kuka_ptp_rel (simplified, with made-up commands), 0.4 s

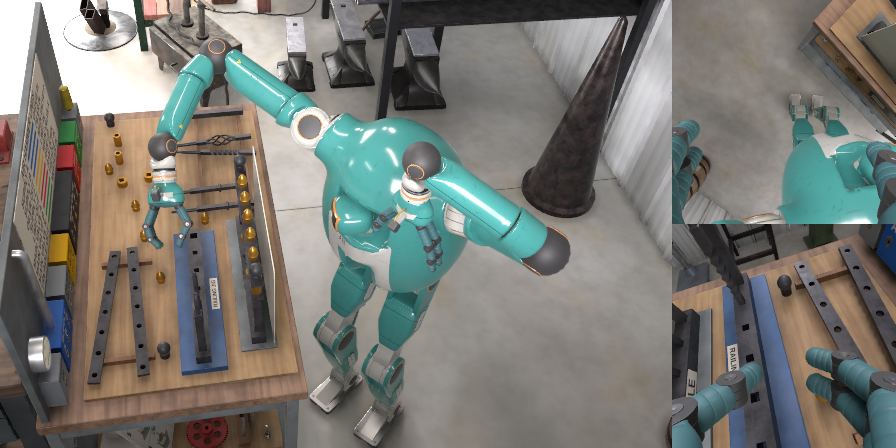R joints 61 110 -63 115 -46 33 -124, 456 -347 1016, 49 51 -71, 61 -78 -14, 34, tips 0 -26 145, 12 25 146, -12 25 146. L joints 132 80 -65 112 -42 113 -15, 276 208 1275, 0 0 -100, 0 -100 0, 126, tips 0 75 145, 12 -74 147, -12 -74 147. Torso joints 473. Base. Camera 1212 689 2446, -55 -39 -73, -63 78 6

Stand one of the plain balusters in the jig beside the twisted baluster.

R: PTP_REL {A1 -4.27, A2 10.39, A3 0.76, A4 6.50, A5 -2.93, A6 -0.25, A7 15.73}
R: GRIP(33.8)
